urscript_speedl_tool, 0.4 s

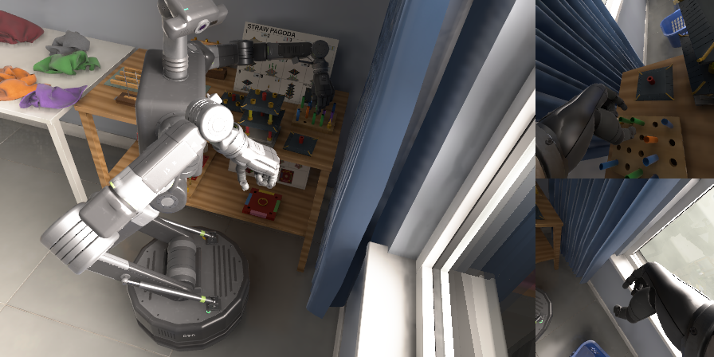R 27 629 622, 0 100 0, 98 0 21, 23, tips 15 20 125, 15 73 125, 7 44 74, -10 40 66, -22 39 59. L 269 896 1336, 0 100 0, -26 0 97, 23, tips 15 -20 125, 16 -73 126, 6 -44 74, -10 -40 66, -21 -39 59. Base. Camera 1757, 6 70 71, 100 -8 0

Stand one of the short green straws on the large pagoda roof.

speedl(in_tool([0.000, 0.000, 0.000, 0.00, 0.00, 0.00]), a=5) # right
rq_move(193) # right
set_thumb([0.000, 0.000, 0.000]) # right
set_index([0.000, 0.000, 0.000]) # right
set_middle([0.000, 0.000, 0.000]) # right
set_ring([0.000, 0.000, 0.000]) # right
set_little([0.000, 0.000, 0.000]) # right
speedl(in_tool([0.001, 0.000, 0.013, 0.00, 0.00, 0.00]), a=5) # left
rq_move(199) # left
set_thumb([0.000, -0.007, 0.000]) # left
set_index([-0.001, 0.009, 0.000]) # left
set_middle([0.000, 0.000, 0.000]) # left
set_ring([0.000, 0.000, 0.000]) # left
set_little([0.000, 0.000, 0.000]) # left
set_base([0.000, 0.000, 0.000])
